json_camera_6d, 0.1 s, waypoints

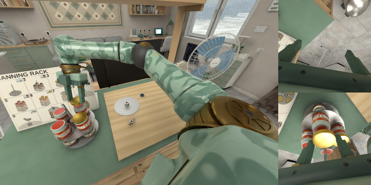R -286 30 429, -7 94 33, 97 14 -18, 54. L -460 219 18, -33 53 78, -61 50 -61, 110. Base. Head -52 39. Camera 491, 0 -78 -63
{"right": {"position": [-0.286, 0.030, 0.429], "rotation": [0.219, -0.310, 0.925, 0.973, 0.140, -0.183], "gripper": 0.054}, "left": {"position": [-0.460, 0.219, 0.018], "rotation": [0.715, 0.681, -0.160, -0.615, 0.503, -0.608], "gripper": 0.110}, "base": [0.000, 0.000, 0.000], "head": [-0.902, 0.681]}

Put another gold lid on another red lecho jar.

{"right": {"position": [-0.290, 0.029, 0.429], "rotation": [0.217, -0.312, 0.925, 0.973, 0.142, -0.181], "gripper": 0.042}, "left": {"position": [-0.460, 0.219, 0.018], "rotation": [0.711, 0.686, -0.158, -0.615, 0.496, -0.613], "gripper": 0.110}, "base": [0.000, 0.000, 0.001], "head": [-0.894, 0.683]}
